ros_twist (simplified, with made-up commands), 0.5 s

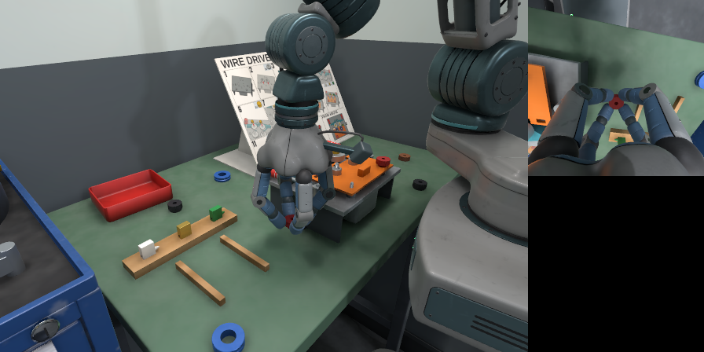R 352 141 65, 0 1 -100, 69 72 1, 19, tips 0 -19 156, 19 0 157, 0 20 157, -19 0 157. Base. Camera 133 524 364, 52 -72 -45, -82 -58 -1

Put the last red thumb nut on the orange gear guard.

twist: {linear: {x: -0.032, y: -0.061, z: 0.084}, angular: {x: 0.00, y: -0.01, z: 1.64}}
gripper: {position: 0.004}
thumb: {thumb_x: 0.000, thumb_y: 0.000, thumb_z: 0.000}
index: {index_x: 0.000, index_y: 0.000, index_z: 0.000}
middle: {middle_x: 0.000, middle_y: 0.000, middle_z: 0.000}
ring: {ring_x: 0.000, ring_y: 0.000, ring_z: 0.000}
cmd_vel: {linear: {x: 0.000, y: 0.000}, angular: {z: 0.000}}
